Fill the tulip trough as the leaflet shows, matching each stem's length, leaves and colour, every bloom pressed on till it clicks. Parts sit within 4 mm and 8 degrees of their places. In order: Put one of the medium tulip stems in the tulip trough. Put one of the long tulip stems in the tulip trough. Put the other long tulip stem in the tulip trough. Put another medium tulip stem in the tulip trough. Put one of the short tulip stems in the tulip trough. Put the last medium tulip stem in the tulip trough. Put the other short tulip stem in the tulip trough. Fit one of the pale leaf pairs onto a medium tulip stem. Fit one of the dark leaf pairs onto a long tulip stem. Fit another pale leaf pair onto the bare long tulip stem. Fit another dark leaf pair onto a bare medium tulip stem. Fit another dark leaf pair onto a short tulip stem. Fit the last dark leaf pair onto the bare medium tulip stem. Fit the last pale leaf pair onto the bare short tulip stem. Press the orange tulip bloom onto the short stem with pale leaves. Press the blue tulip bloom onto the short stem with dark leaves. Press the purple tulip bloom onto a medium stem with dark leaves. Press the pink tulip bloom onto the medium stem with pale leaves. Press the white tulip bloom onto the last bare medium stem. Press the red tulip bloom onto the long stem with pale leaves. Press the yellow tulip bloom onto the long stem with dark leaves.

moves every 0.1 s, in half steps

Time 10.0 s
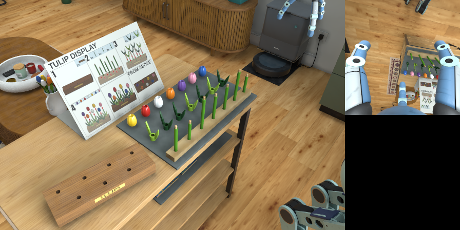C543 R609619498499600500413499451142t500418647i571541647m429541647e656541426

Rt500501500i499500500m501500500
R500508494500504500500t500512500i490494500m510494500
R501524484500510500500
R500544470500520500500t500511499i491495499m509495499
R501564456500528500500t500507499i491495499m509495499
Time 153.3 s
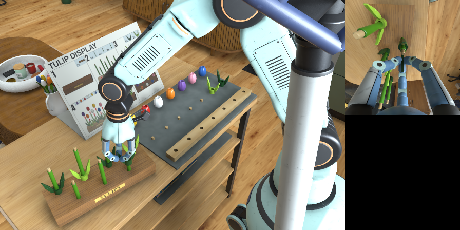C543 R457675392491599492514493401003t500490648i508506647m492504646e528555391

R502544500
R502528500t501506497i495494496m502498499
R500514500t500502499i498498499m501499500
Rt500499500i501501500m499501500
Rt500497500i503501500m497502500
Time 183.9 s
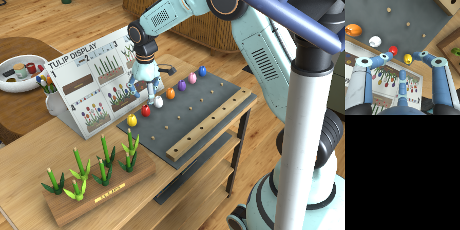C543 R475673463498600499434498425049t500467647i529517647m472516646e531563416

R550532591502522498500
R550532591502524498500
R552534592502524498500
R550534589502522498500
R545534579500518498500
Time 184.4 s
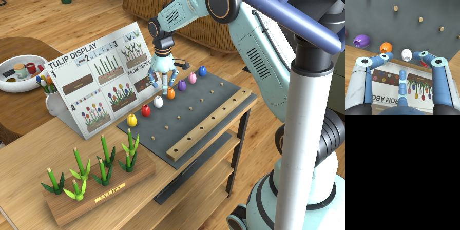C543 R488682488499600500420499441049t500467647i529517647m472516646e533572430

R536532564500512498500
R520524539502506500500
R509518517
hold
R500504500
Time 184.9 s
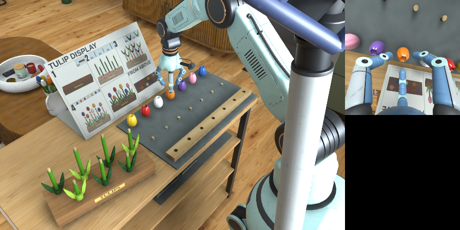C543 R494688498500600500416500445049t500467647i529517647m472516646e533578436

hold
hold
hold
R498510500t500503499i497498499m503498499
R498524500t500507498i491494497m509495497
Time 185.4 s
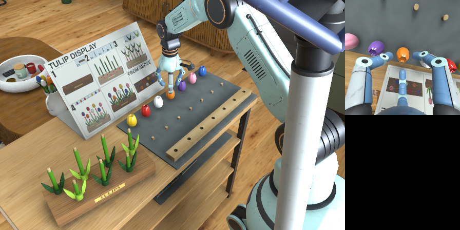C543 R493689498500600500416500445049t500468646i528517647m472516646e533579436

R498538500t500503499i496497499m504498499
R498546498t500507498i490494497m509495497
R498540500t500500501i499500501m500500501
R500530500t500507498i491495497m508495497
R500516500t500497502i505503502m495503503
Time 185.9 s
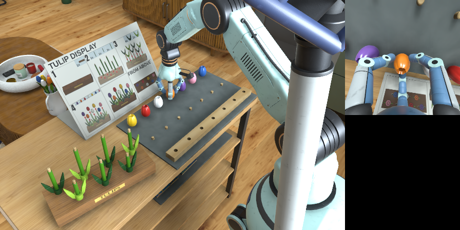C543 R493699498500600500416500445031t500475645i520512645m480512644e531584439

Ri506503502
Rt500495502i507504502m493504503
Rt500503501i498499501m502499501
Rt500505500m504497500
Rt500506500
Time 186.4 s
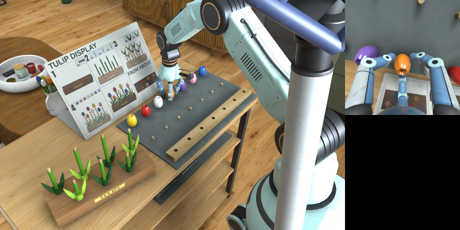C543 R493699498500600500416500445035t500475647i522513647m478513647e531584439

Rt500506500i495497500m505497500
Rt500501500i495497500m505497500
Rt500502499i498499499m502499499
Rt500512495i486492493m514492493
Rt500523489i474485484m525486484
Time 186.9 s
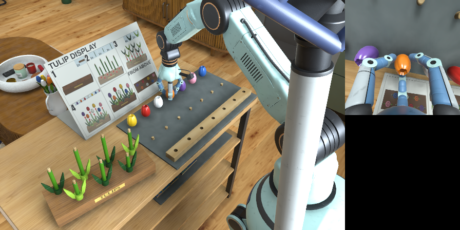C543 R493699498500600500416500445030t500477647i520512647m481511647e531584439

Rt500529484i466481476m533481476
hold
Ri468481477
hold
hold
R500484500
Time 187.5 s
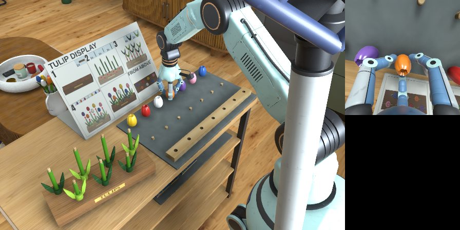C543 R493699498500600500416500445028t500478646i520512646m481511646e531584439

R498466498
R493444486
R484432471
R473432448500502500500
R462442429500504500500
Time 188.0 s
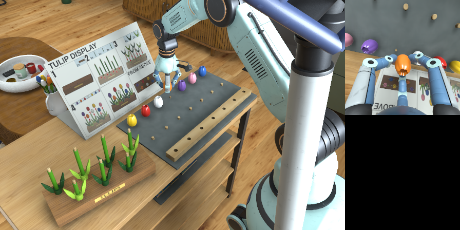C543 R490685491499600501416500446028t500478646i520512646m481511646e532574432

R455452417498506498500
R454462413
R452464409498504500500
R452464409500506500500
R452464409500506500500
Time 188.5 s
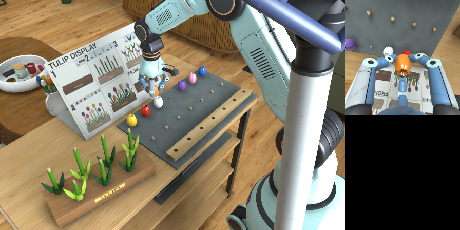C543 R477673467500600501413501450028t500478646i520512646m481511646e531564417

R452466409498504500500
R454466413498504500500
R454466413498504500500
R452464411498504502500
R452466411498506502500
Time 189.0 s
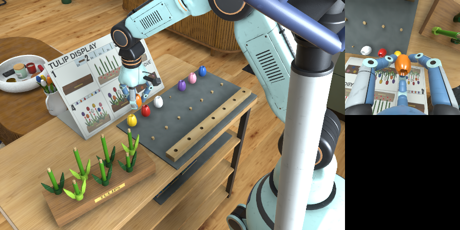C543 R464663442500600501411500454028t500478646i520512646m481511646e530558405

R452464411500506500500
R452464409500504500500
R452466411498504500500
R452466411498506500500
R452466411
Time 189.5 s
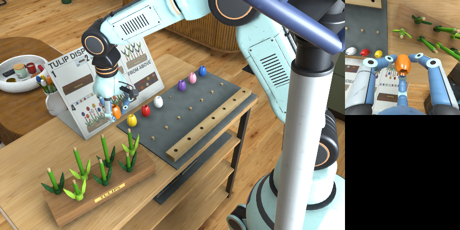C543 R452654417501600501409501459028t500478646i520512646m481511646e528556395

R452466411498504502500
R452466411498506502500
R454466411498506500500
R454466411500504500500
R452466409500504500500
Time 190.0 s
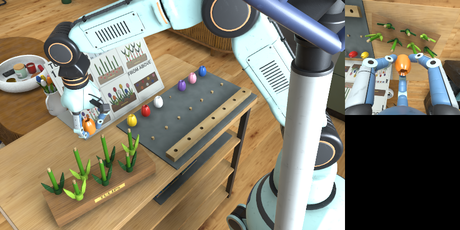C543 R439644392500600501407501463028t500478646i520512646m481511646e522558387

R452472411498504500500
R454484413498504502500
R464516432500504502500
R475548452
R487576477i468480476m531481477
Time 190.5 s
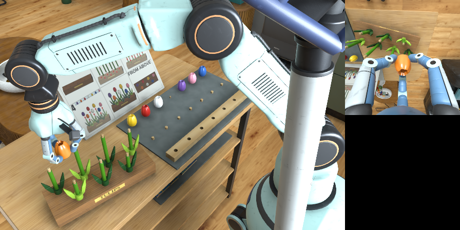C543 R428645372500600501406500466028t500478646i520512646m481511646e513565379

R496588494498500500500
R500570500
R500550500
R502530500
R502516502
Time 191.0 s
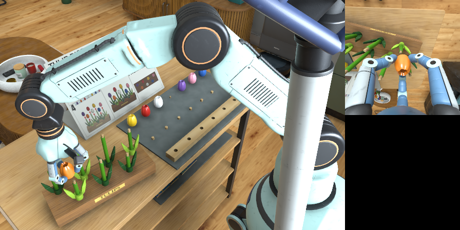C543 R428662370500600500406501466028t500478646i519512646m481511646e509569379

R500506502
hold
hold
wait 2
R504516504500496500500
R508530507500494502500
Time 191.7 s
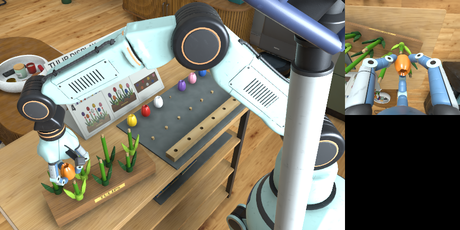C543 R428663371500600500406500466028t500478646i519512646m481511646e508570379

R506532506
R502528502
R500526500
R500522498
R500512498
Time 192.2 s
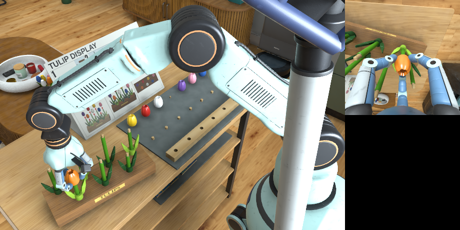C543 R429671372499600500407499464028t500478646i519512646m481511646e507571379

hold
hold
R500514500
R502520500
R502526500t500526486i469480478
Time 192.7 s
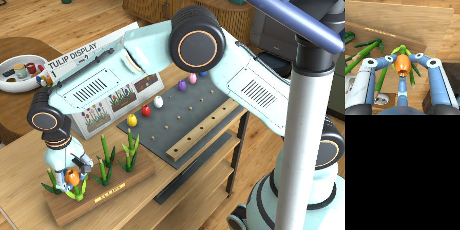C543 R429672372499600500407499464027t500478646i519512645m481511646e507571379

R500530500t500527485i468481478
hold
hold
R500518500
R500506500
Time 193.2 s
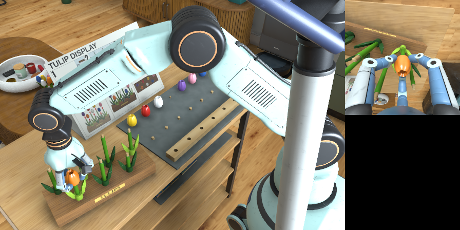C543 R429672372498600500407499464027t500479646i519512645m481511645e507571379

R500490500
R500476500
R500470500
R500476500
R500486500
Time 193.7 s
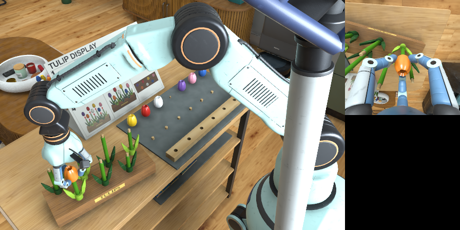C543 R429667372499600500407499464028t500478646i519512646m481511645e509569379

hold
R500498500
hold
hold
R500510500500500498500
R500522500
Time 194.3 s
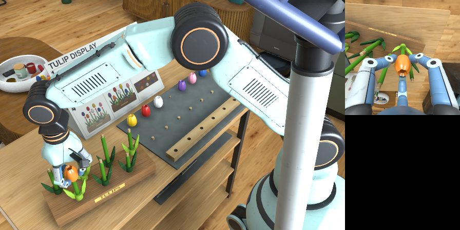C543 R429667372500600500407500464028t500478646i519512646m481511645e508570379

R500528500
R502526500t500521490i475485485m525486485
R502516500t500507497i491494496m509495496
Rt500499500i501500500m499500500
Rt500497500i502501500m498501500
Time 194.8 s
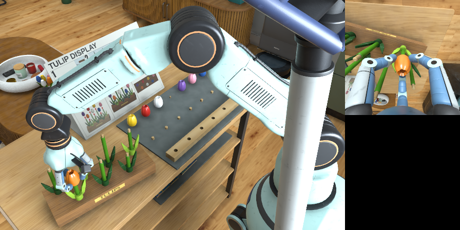C543 R429671372500600500407500464030t500477646i520513646m480511646e507571379

Rt500495500i504502500m496502500
R500502500t500494500i505502500m495503500
Ri505502500m495503500
Ri503501501m497502501
hold
hold
